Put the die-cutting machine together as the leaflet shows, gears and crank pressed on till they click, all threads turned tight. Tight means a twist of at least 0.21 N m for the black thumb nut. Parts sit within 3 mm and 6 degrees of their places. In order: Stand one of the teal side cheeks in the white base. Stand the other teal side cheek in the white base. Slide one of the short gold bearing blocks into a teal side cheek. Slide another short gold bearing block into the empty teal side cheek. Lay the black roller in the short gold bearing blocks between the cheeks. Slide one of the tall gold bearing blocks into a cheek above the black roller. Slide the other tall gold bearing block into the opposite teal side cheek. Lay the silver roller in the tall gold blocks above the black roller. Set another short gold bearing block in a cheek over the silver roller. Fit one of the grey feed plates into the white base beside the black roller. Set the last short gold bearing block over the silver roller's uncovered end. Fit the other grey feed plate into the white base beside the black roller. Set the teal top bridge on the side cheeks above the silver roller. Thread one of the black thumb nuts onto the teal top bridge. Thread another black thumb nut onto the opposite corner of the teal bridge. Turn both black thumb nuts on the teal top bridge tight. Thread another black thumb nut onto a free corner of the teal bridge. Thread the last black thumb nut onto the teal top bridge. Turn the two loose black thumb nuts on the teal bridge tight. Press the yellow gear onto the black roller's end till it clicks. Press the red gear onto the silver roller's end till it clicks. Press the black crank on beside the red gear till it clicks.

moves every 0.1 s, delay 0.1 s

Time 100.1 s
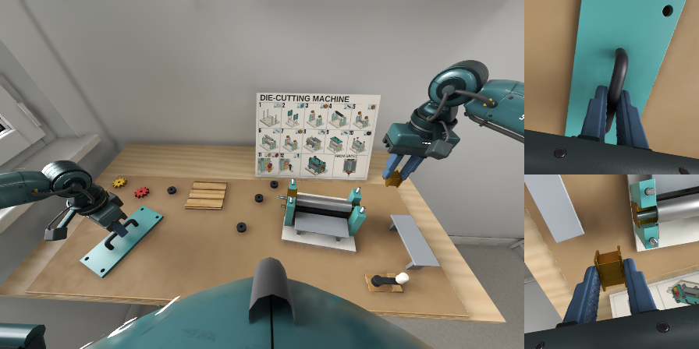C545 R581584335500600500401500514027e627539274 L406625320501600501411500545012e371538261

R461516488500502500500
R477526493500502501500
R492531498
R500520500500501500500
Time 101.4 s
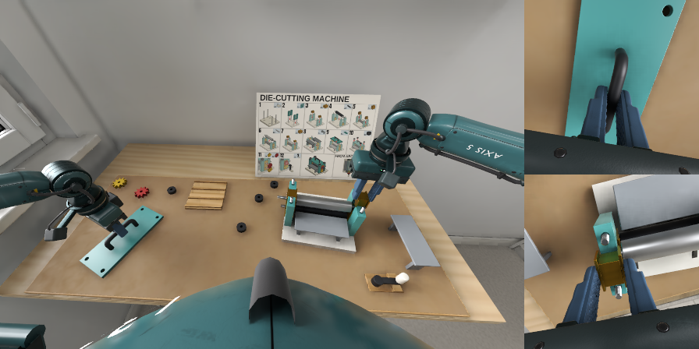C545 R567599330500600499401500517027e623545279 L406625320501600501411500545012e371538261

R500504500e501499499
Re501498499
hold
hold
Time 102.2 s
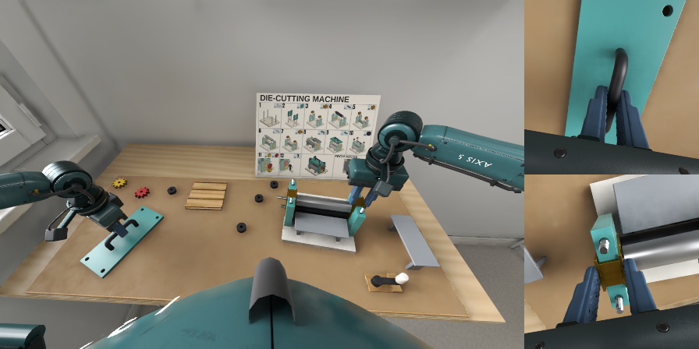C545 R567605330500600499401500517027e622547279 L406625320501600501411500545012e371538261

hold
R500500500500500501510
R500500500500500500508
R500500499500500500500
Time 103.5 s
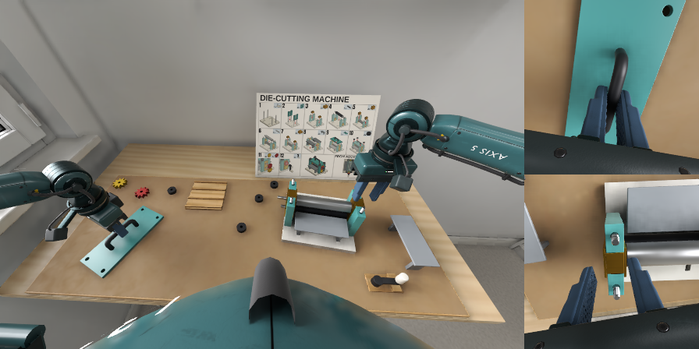C545 R569598330500600499400500492035e623545278 L406625320501600501411500545012e371538261

R512486493500462500500
R515490492500462500500
R517494492500462500500
R518496491500462500500e511494482
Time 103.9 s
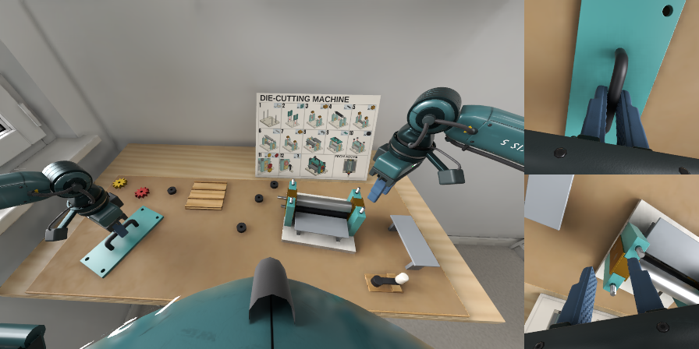C545 R574592327500600500421500439035e626542274 L406625320501600501411500545012e371538261

R518498490500462500500
R517499490500462500500
R517501491500462500500
R518503491500462500500
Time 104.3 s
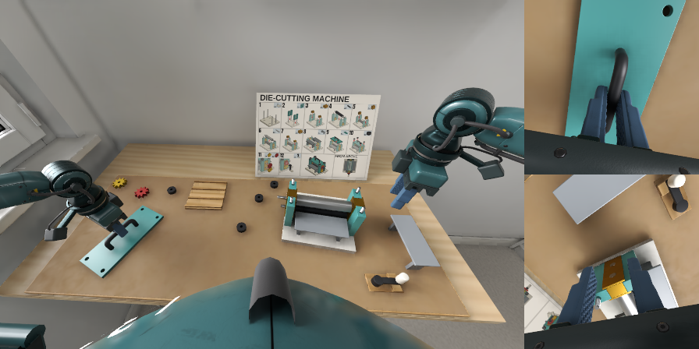C545 R582591322500600500467500405035e631540266 L406625320501600501411500545012e371538261

R518504491500462500500
R517506491500462500500
R516509491500462500500
R515511492500463501500
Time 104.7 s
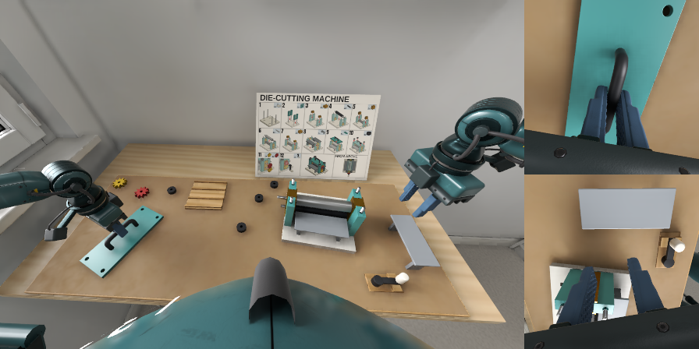C545 R590593318500600500525500403035e634541258 L406625320501600501411500545012e371538261

R514512493500463500500
R512514494501462500500
R511516494500462500500
R511516494500462500500
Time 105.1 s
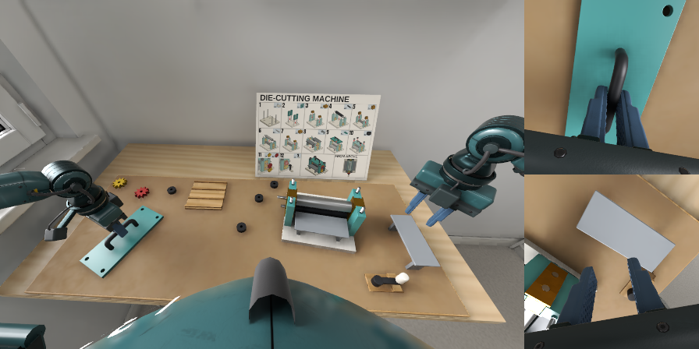C545 R596599315500600500573500432035e636541251 L406625320501600501411500545012e371538261

R510517494500462500500
R510517495501462500500
R509516496501464500500
R505509497500478500500
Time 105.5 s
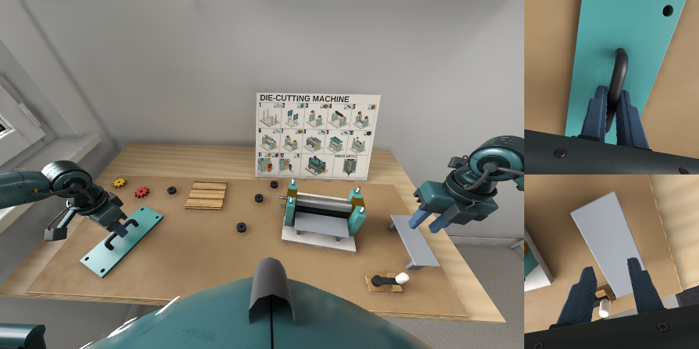C545 R601607313500600500599500483035e636542247 L406625320501600501411501545012e371538261

R502502499
hold
R500500500
R500500500500500500539
hold
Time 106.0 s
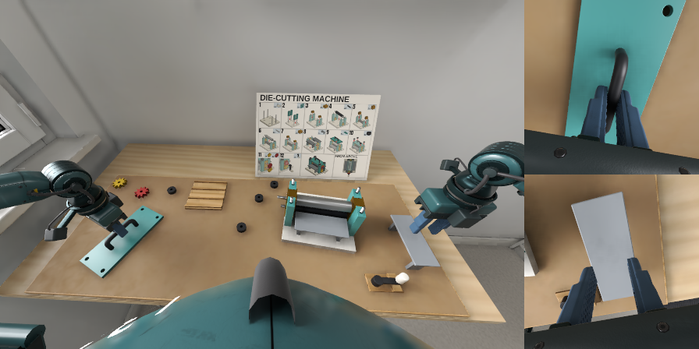C545 R602608312500600500600500496035e636542246 L406625320501600501411500545012e371538261

hold
hold
hold
hold
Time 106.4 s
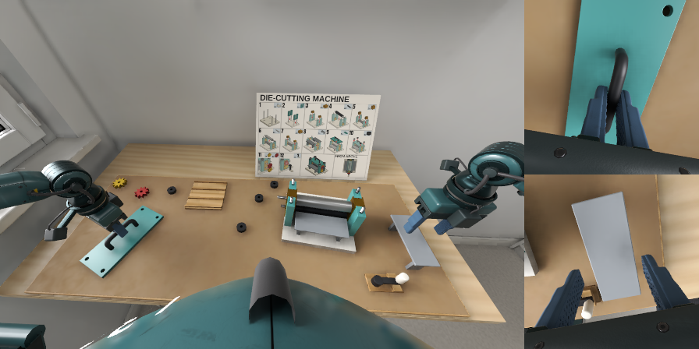C545 R602608312500600500600500496068e636542246 L406625320501600501411500545012e371538261

hold
hold
R500502500
R500508500
R499516499
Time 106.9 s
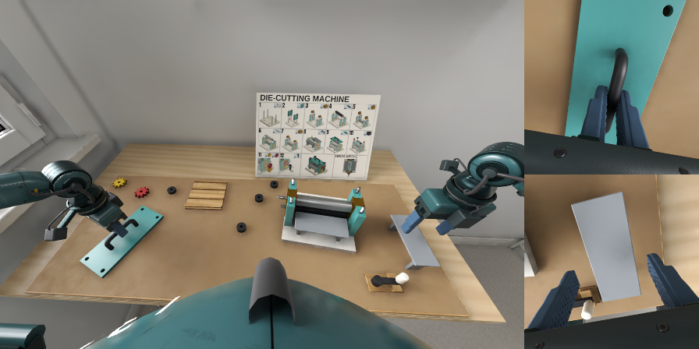C545 R602609312500600500600500496074e637542246 L406625320501600501411500545012e371538261

R499521499
R499523500
R500519500
R500513500
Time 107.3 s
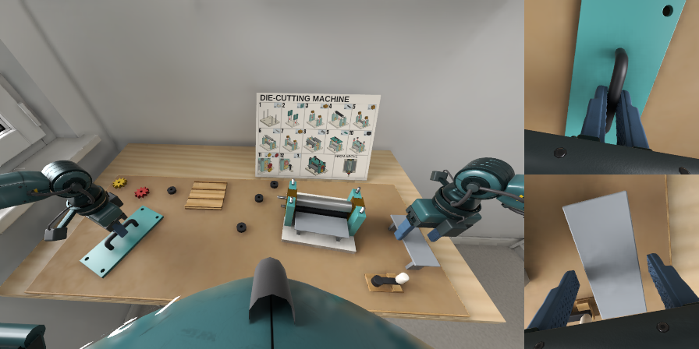C545 R601618312500600500600500496074e636544247 L406625320501600501411500545012e371538261

R500506500
hold
hold
R500499500500500500460
R500499500500500500460
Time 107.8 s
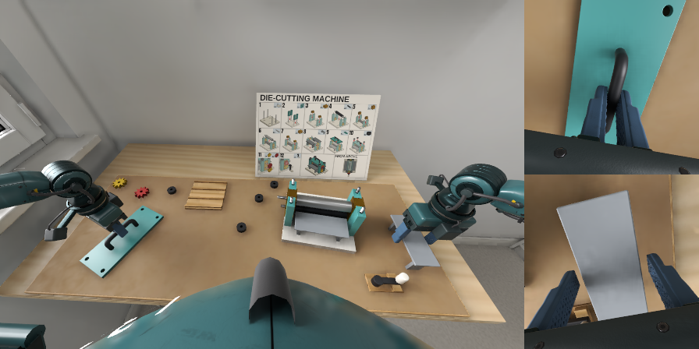C545 R601621312500600500600500496074e636545248 L406625320501600501411500545012e371538261

R500500500500500500460
R500500500500500500460
R500500500500500500490
R500500500500500500490
